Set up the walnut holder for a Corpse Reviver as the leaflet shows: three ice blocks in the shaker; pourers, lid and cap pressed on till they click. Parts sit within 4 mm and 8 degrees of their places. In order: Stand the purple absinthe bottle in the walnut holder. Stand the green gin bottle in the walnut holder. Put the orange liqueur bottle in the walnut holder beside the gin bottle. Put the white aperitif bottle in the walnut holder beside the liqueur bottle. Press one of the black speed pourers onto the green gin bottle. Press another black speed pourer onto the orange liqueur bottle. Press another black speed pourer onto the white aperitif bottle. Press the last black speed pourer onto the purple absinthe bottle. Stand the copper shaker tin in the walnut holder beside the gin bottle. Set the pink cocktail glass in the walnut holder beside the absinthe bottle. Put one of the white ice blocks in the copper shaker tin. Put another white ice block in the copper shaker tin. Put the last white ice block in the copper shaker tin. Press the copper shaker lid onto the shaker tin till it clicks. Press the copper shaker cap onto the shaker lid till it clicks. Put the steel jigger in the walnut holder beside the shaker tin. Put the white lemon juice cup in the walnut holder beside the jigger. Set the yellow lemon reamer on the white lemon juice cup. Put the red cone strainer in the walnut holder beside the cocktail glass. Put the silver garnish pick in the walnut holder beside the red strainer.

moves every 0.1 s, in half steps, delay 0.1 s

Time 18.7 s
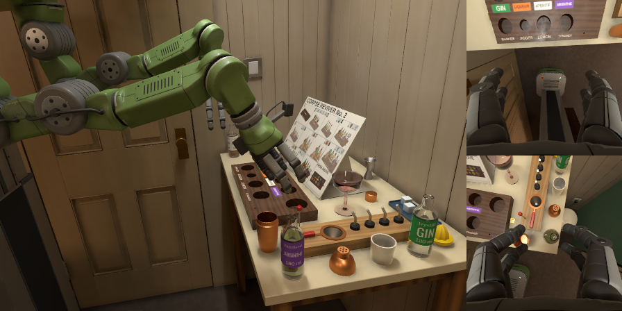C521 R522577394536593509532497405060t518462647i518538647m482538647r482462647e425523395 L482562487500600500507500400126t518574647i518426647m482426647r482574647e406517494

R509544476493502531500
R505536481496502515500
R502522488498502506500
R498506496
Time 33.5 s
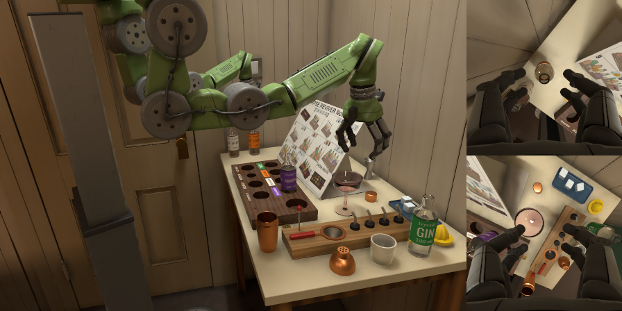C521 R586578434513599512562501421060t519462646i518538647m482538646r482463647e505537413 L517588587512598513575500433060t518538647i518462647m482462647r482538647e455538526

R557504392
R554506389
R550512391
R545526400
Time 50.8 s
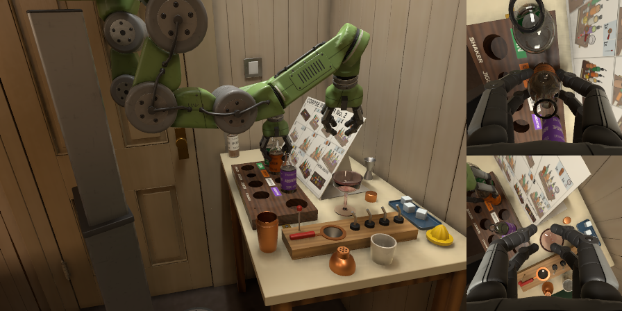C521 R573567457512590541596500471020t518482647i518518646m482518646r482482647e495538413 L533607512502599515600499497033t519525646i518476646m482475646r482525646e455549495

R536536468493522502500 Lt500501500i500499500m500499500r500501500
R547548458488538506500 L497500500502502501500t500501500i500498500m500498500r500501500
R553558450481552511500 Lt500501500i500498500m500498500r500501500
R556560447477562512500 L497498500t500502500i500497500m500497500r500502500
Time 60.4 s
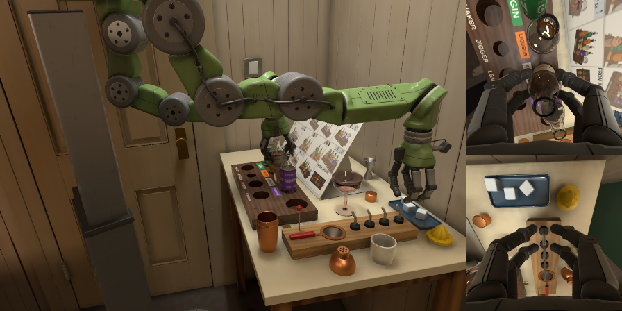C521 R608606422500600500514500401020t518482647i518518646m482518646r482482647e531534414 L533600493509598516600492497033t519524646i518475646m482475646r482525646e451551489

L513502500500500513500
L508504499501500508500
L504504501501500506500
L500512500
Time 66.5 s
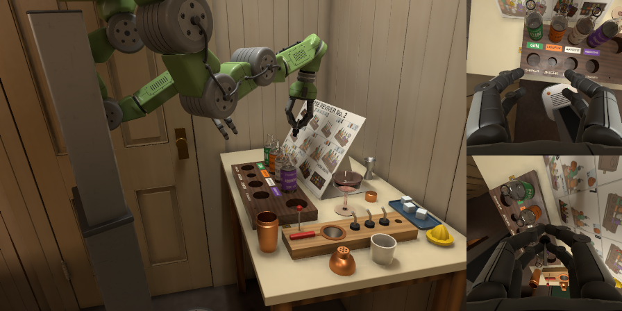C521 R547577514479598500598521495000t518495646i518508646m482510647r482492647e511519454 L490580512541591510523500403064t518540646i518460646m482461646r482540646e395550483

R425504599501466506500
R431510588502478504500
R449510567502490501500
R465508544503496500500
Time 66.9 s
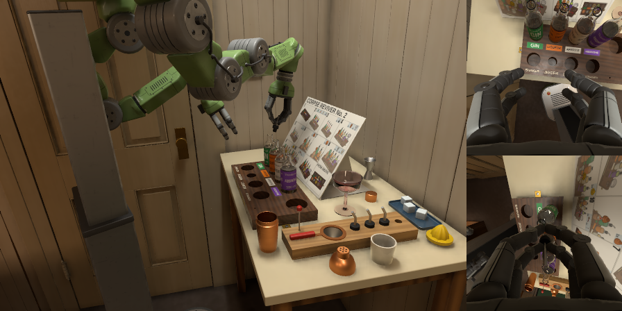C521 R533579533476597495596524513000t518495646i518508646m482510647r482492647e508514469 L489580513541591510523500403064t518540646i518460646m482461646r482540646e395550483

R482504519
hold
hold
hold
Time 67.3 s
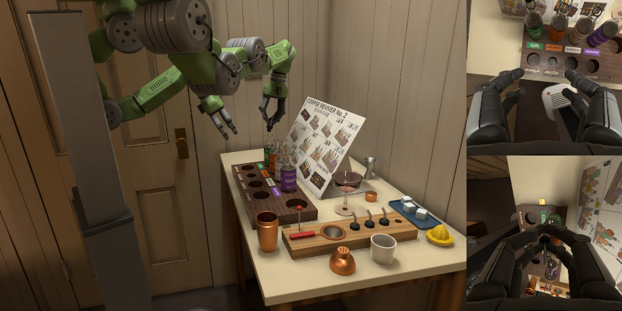C521 R531579536476597496596524514000t518495646i518508646m482510647r482492647e507514471 L489580512541591510523500403064t518540646i518460646m482461646r482540646e395550483

Ri500496499
hold
R500500497 L500500497
R501500496
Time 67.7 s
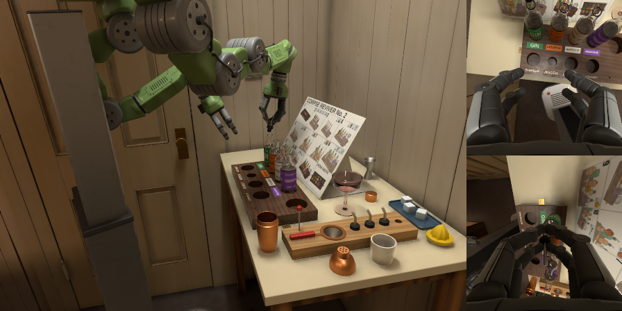C521 R531579536476597497596524514000t518495646i518508646m482510647r482492647e508514471 L490580513541591510523500403064t518540646i518460646m482461646r482540646e395550483

hold
R501498496
hold
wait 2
R497504495
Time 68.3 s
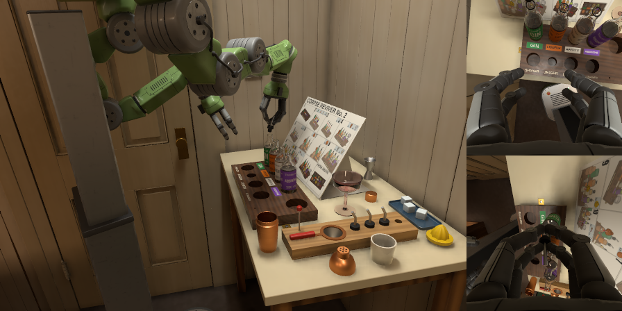C521 R531579536476597497596524514000t518495646i518508646m482510647r482492647e508514471 L490580512541591510523500403064t518540646i518460646m482461646r482540646e395550483

R498510493502498501500e501516498
R498512493e503520500 Le504504501
R498512496e502518501 Le503500500
R501504498e503512503 Le502496501
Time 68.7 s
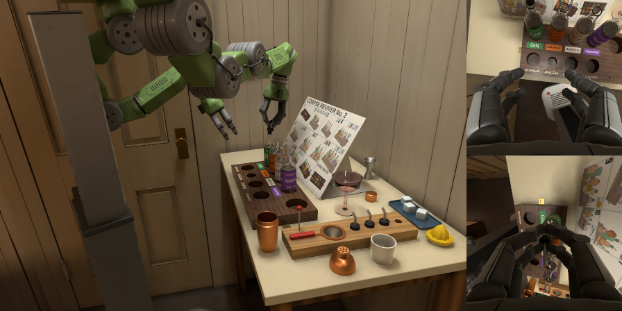C521 R531582535476597497596525515000t518495646i518508646m482510647r482492647e508517470 L490580512541591510523500403064t518540646i518460646m482461646r482540646e396550484

R504502498e505510504
R504500498501500496500e497512500 Le503502500
R498500496502500488500
R491500495502500481500
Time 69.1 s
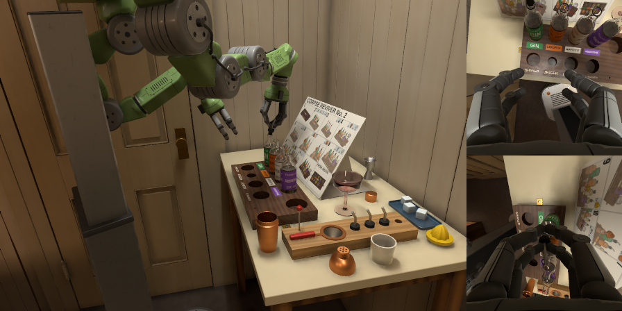C521 R532582536479598497597521515000t518495646i518508646m482510647r482492647e507520470 L490580512541591510523500403064t518540646i518460646m482461646r482540646e396550483

R487502494503500477500
R484502495504500475500
R487504494504500475500
R491506495503500484500
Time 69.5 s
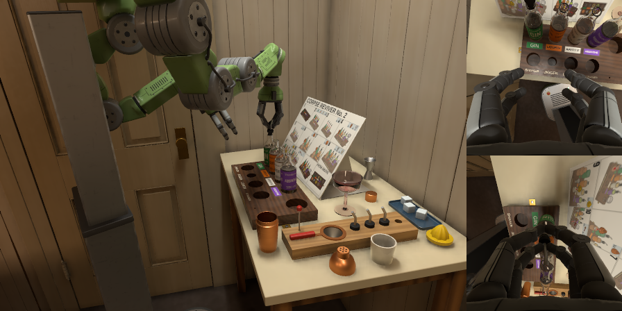C521 R530583535494600500599506515000t518495646i518508646m482510647r482492647e501526466 L490580512541591510523500403064t518540646i518460646m482461646r482540646e395550483

R497506497
hold
hold
hold
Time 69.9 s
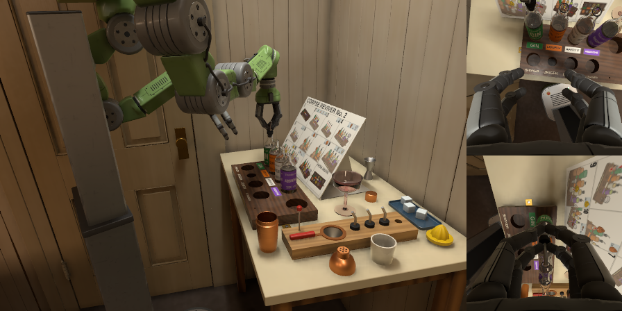C521 R529584535499600501599501515000t518495646i518508646m482510647r482492647e498529465 L490580512541591510523500403064t518540646i518460646m482461646r482540646e396550484

hold
hold
hold
hold
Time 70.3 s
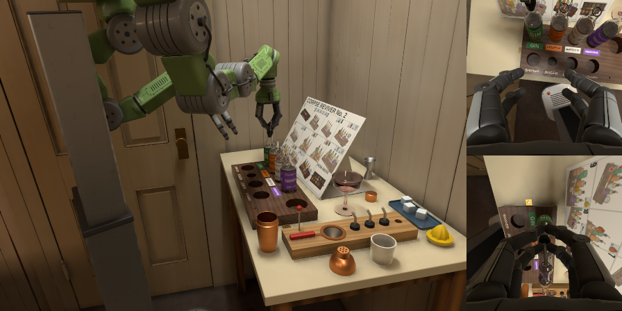C521 R529584535499600501599501515000t518495646i518508646m482510647r482492647e498529465 L490580512541591510523500403064t518540646i518460646m482461646r482540646e396550484

hold
R500506497
R498512496
R498514496
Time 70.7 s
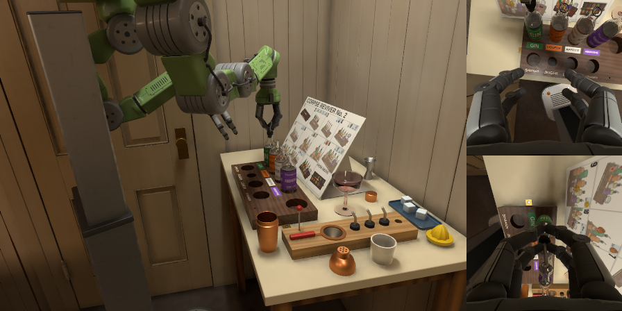C521 R529586535499600501599501515000t518495646i518508646m482510647r482492647e498530465 L490580512541591510523500403064t518540646i518460646m482461646r482540646e396550484

R498514496
R500518497
R501524496
R501530496
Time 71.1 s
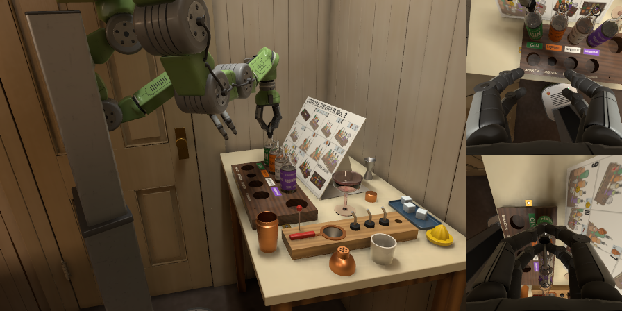C521 R529586535500600501599500515000t518495646i518508646m482510646r482492646e498530465 L489580512541591510523500403064t518540646i518460646m482461646r482540646e396550484

R499534494 L503500500
R501534496
hold
hold
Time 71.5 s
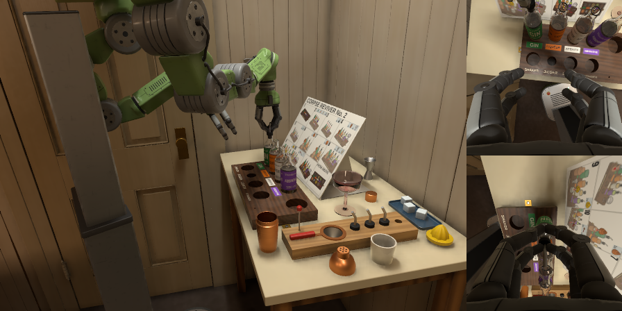C521 R529587535500600501599500515000t518495646i518508646m482510645r482491645e498530466 L489580512541591510523500403064t518540646i518460646m482461646r482540646e396550484

R501522496
R501512496i500497498r500507499
R501502496t500498500i500501499m500498500r500502500
R499496494t500490500i500508500m500506500r500494500
R499496494502502501500t500485500i500513500m500511500r500488500
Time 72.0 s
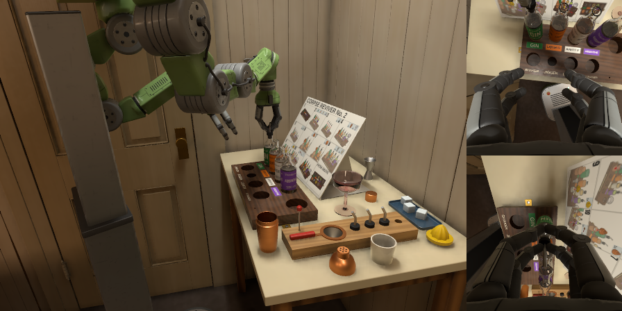C521 R529586535499600500599501515000t518494646i518508646m482510646r482491647e498530465 L490580512541591510523500403064t518540646i518460646m482461646r482540646e396551484

Ri500512501m500511500r500488500
R498496496501502498500
R498494496r500496500
R498482499r500499500
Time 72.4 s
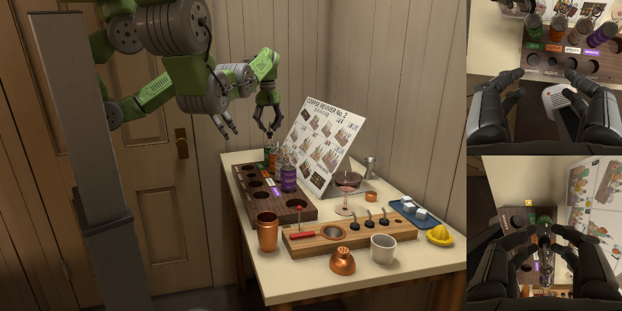C521 R529586535499600500599500514025t518480646i518520646m482521646r482479646e497530465 L490580512541591510523500403064t518540646i518460646m482461646r482540646e396550484

R500466497498498499500
R503446490
R512434476500504500500t500502500i500497500m500498500r500502500
R533436447500514500500i500496499m500497499r500503499
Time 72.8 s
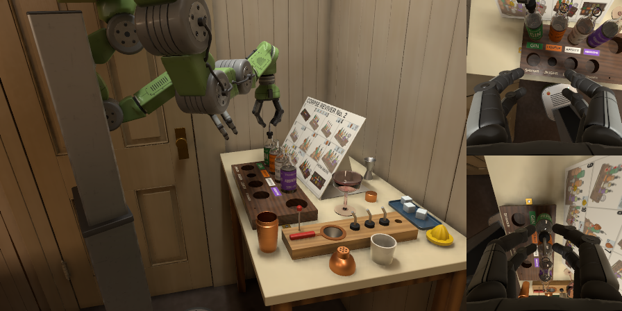C521 R530577534500600500599500514025t518479646i518521647m482521646r482479646e498525464 L490580513541591510523500403064t518540646i518460646m482461646r482540646e396550484

R548452418500522500500t500505499i500491498m500492498r500508498
R560472400500534500500t500499500i500499500m500501500r500499500e518502440
R567490392499542502500t500503499i500496499m500497499r500504499e519512438
R569504389499546502500t500499501i500503501m500501501r500498501 Le502506501
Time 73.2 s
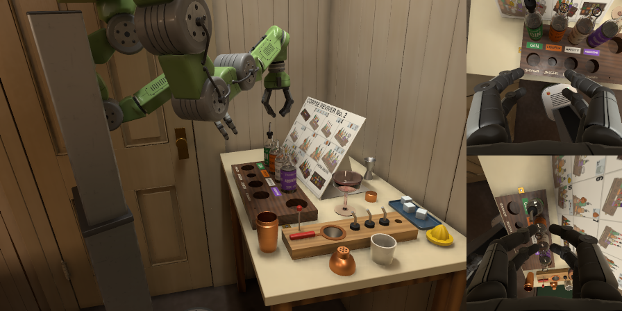C521 R541569517500600501600500494017t518482646i518515646m482517645r482483645e501525451 L490580512541591510523500403064t518540646i518460646m482461646r482540646e396550484

R568514390497548500500t500502500i500498500m500497500r500503500
R564524392497548500500t500504499i500494498m500494499r500506499
R563528394498548499500t500499501i500502501m500501501r500499501
R561534393498548499500t500498501
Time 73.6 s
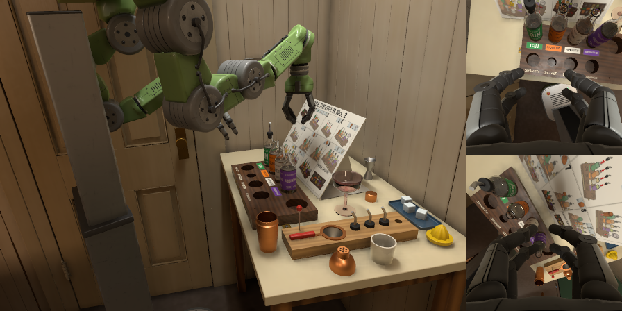C521 R555572494500600500592500460012t518485645i518513645m482514645r482486645e503528438 L490580512541591510523500403064t518540646i518460646m482461646r482540646e396551484

R561538393500546500500t500497501
R560540394500546500500
R560538394498548499500e516524461 Le502498501
R559536396498548499500e519522464
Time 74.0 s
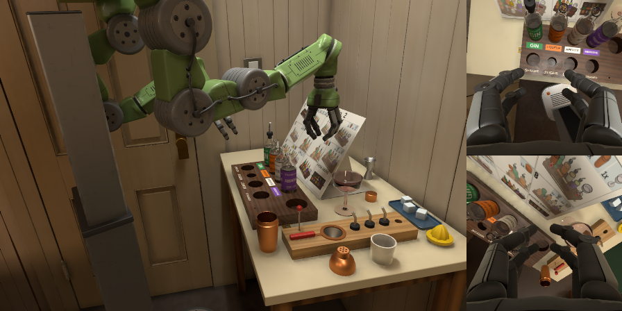C521 R569580471500600501572501431020t518482647i518517647m482518646r482482647e506532428 L490580512541591510523500403064t518540646i518460646m482461646r482540646e396551484

R557538394498546499500e520520465 Le502500501
R556538396498546499500e522518466 Le500498500
R556540396498548499500e526514467
R556542396498546499500e531516468 Le500498500
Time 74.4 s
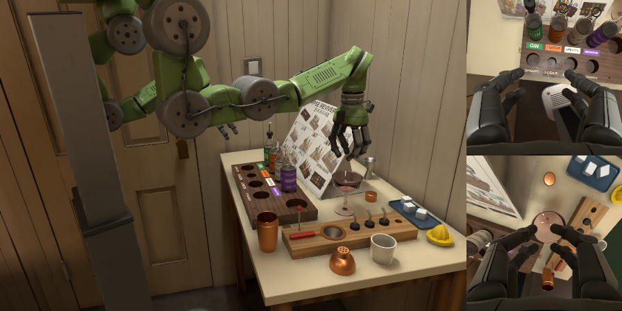C521 R580588452499600500548500412020t518482647i518517647m482518647r482482647e509535423 L490580512541591510523500403064t518540646i518460646m482461646r482540646e396551484

R555548397498542499500
R553552406500532497500
R545552418500520497500
R533542440498510499500
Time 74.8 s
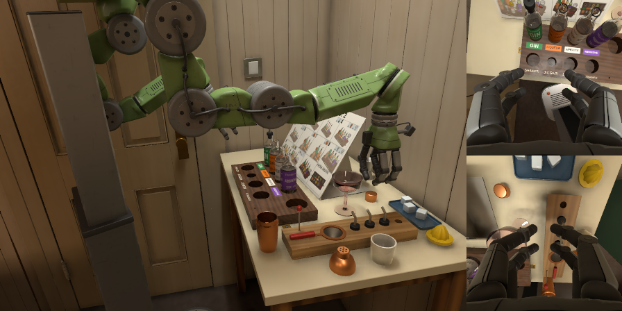C521 R593600428499600500517500402020t518482647i518518647m482518647r482482647e519539414 L490580512541591510523500403064t518540646i518460646m482461646r482540646e396551484

R520530462
R508514483500500497500
hold
R497498500
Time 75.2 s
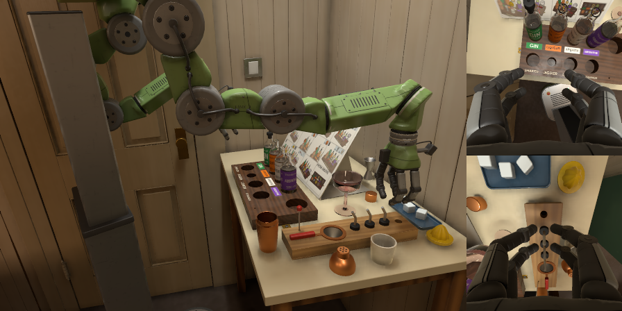C521 R598606421499600500514500401020t518482647i518518647m482518647r482482647e521540412 L490580512541591510523500403064t518540646i518460646m482461646r482540646e396551484

hold
hold
R497508503
R497522503498500499500
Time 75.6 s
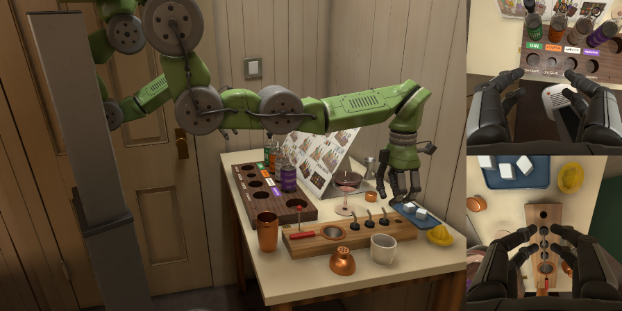C521 R598606421500600500514500401020t518482647i518518647m482518647r482482647e521540412 L490580512541591510523500403064t518540646i518460646m482461646r482540646e396551484

R496534502
R497538500
R497538500
R497534500t500503500i500497500m500497500r500503500
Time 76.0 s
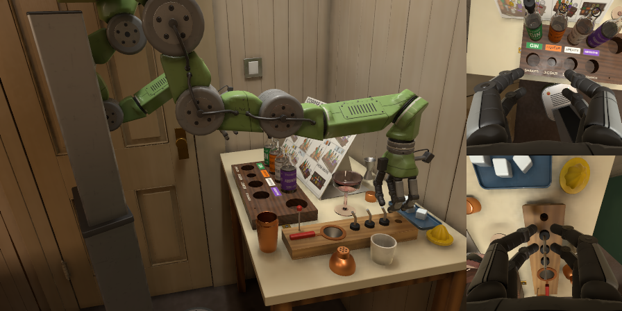C521 R598613421500600499514499401020t518482647i518518647m482518647r482482647e521543413 L490580512541591510523500403064t518540646i518460646m482461646r482540646e396551484

R497526500t500505500i500495500m500495500r500505500
R498516499i500494500r500505500
R497506500t500505500i500494500m500495500r500505500
R497500500t500505500i500494500m500495500r500505500
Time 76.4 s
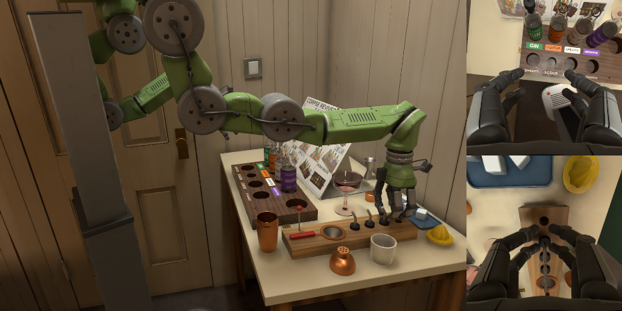C521 R598618421500600499514499401012t518486647i518514647m482514647r482486647e521544413 L490580512541591510523500403064t518540646i518460646m482461646r482540646e396551484

Rt500505500i500494500m500495500r500505500
Rt500505500i500494500m500495500r500505500
Rt500505500i500495500m500499500r500501500
R498496499t500501500i500497499m500497499r500503499
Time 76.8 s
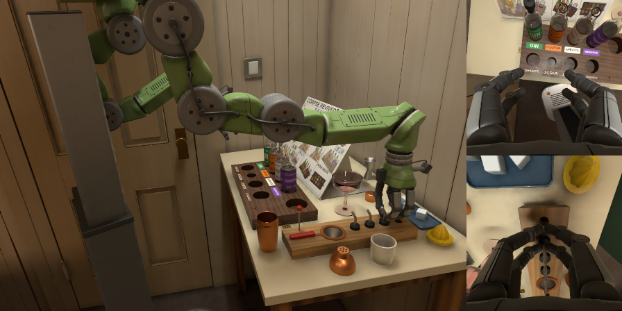C521 R597619421500600499514499401000t518492647i518507647m482510647r482490647e521545413 L490580512541591510523500403064t518540646i518460646m482461646r482540646e396551484

R497486500t500503498i500493496m500492496r500508496
R497470500t500502498i500495497m500494497r500507497
R496450505
R492432509500496500500
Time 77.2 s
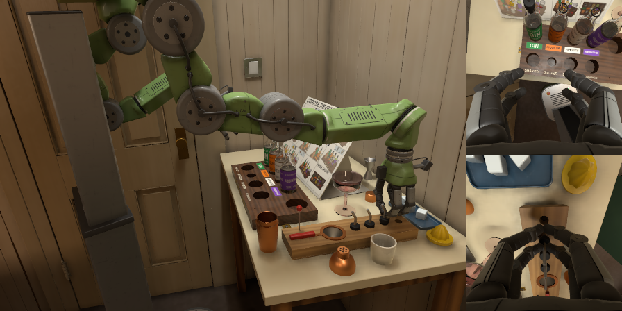C521 R597614421500600499514499401000t518492646i518505646m482509646r482491647e521543413 L490580512541591510523500403064t518540646i518460646m482461646r482540646e396551484

R483414527503486500500
R473406550504476501500e483474515
R459412573505462504500e481476523 Le500500500
R451426589506454505500
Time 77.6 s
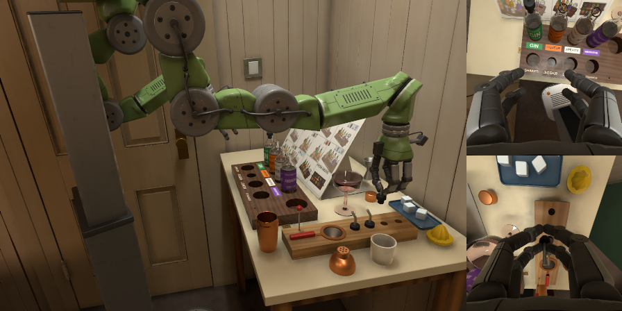C521 R594596429501600502527501404000t518492646i518505646m482510646r482491647e516538416 L490580512541591510523500403064t518540646i518460646m482461646r482540646e396550484

R444442598508450506500
R440454603508448506500
R435464602507446508500
R431470604507446508500
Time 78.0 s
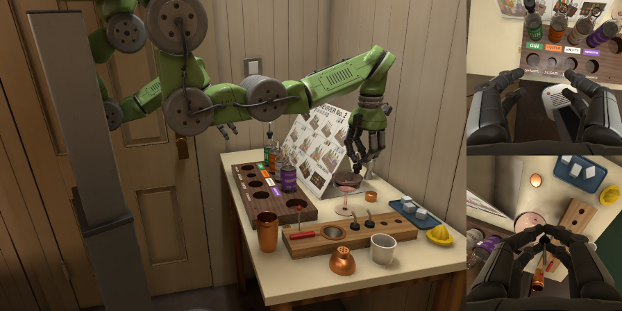C521 R582585450496600506560507420000t518492646i518505646m482510646r482491647e511533422 L490580512541591510523500403064t518540646i518460646m482461646r482540646e396551484

R429478604507446508500e484490536
R426482605507446508500e487494538
R426484605505446509500
R426484605505446509500
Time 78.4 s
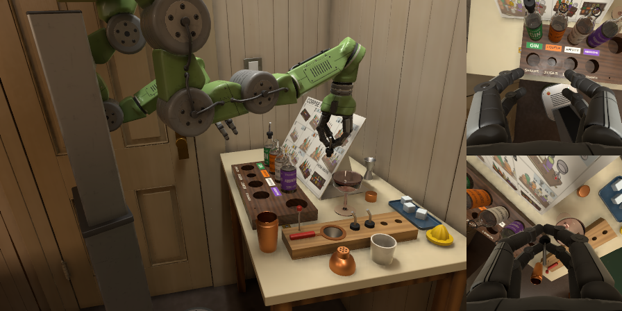C521 R569581469490599506583512446000t518492646i518505646m482510646r482491647e508531428 L490580512541591510523500403064t518540646i518460646m482461646r482540646e396551484

R426486605502446510500
R427486603502448510500
R427490603502448510500e500482564
R427496600502450510500e498486566
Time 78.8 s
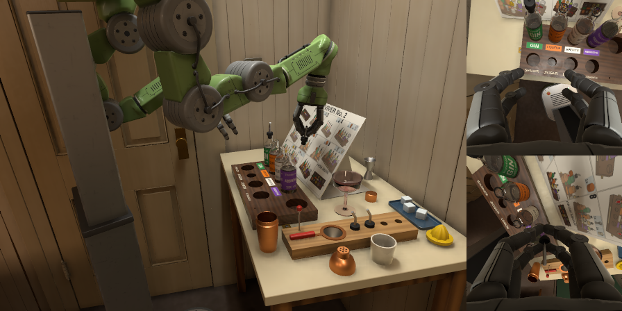C521 R551577494481598501597519487000t518492646i518505646m482510646r482491647e507526442 L490580512541591510523500403064t518540646i518460646m482461646r482540646e396551484

R428502596502462507500e494492565
R435508587502474504500
R450512562500486503500
R467510540502494501500
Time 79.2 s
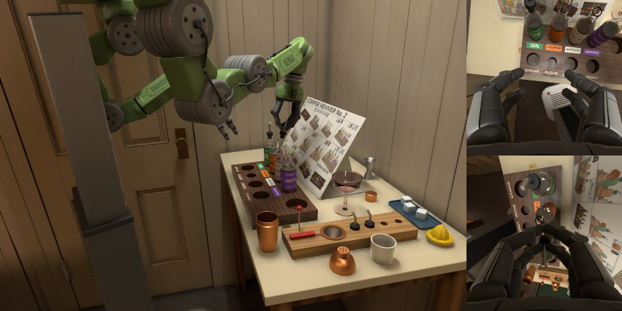C521 R536579514477597496596524513000t518492646i518505646m482509646r482491647e505524455 L490580512541591510523500403064t518540646i518460646m482461646r482540646e396552484

R483506517
hold
Rt500502499
Ri500497498
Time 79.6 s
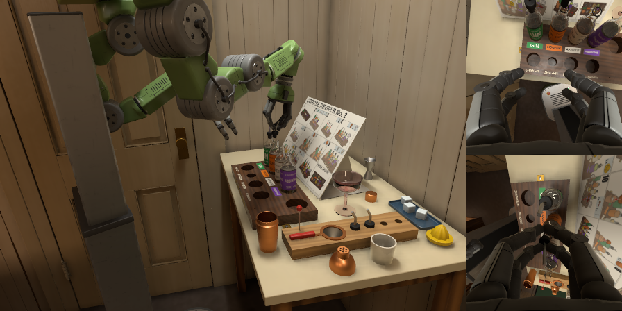C521 R533580517477597496596524514000t518492646i518505646m482510646r482491647e505524456 L490580512541591510523500403064t518540646i518460646m482461646r482540646e396552484

hold
R500500497 Le494488498
R500504497502500501500
R501510496
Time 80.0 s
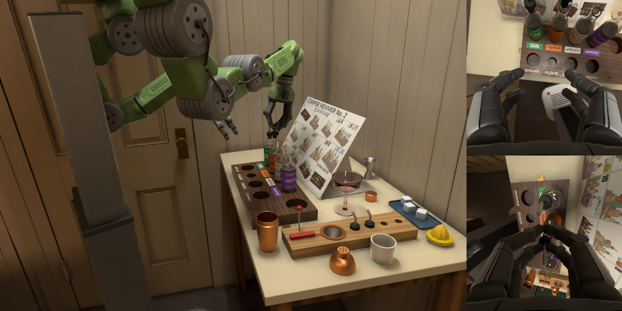C521 R534580517476597496596524514000t518493646i518506646m482510646r482491647e505524456 L490580512541591510523500403064t518540646i518460646m482461646r482540646e396551484

R501514493502500501500
R501508496i500496499
R503506497
R504502498501500498500
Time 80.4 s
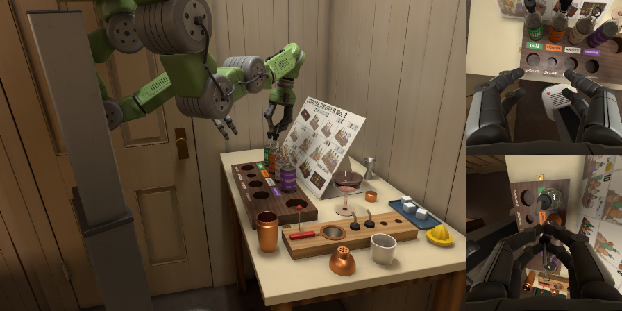C521 R534582517475597497596525514000t518493646i518506646m482510646r482491647e505525456 L490580512541591510523500403064t518540646i518460646m482461646r482540646e395550483

R503500500502500494500i500496498
R498500499502500488500
R493500497502500481500
R487500494503500477500
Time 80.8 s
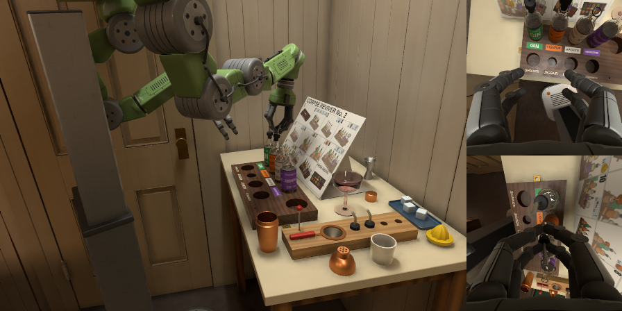C521 R535583517480598498597521514000t518492646i518505646m482510646r482491647e504527455 L490580512541591510523500403064t518540646i518460646m482461646r482540646e395550483

R484502495503500474500
R484504495504500475500
R490506497503500484500
R497506497
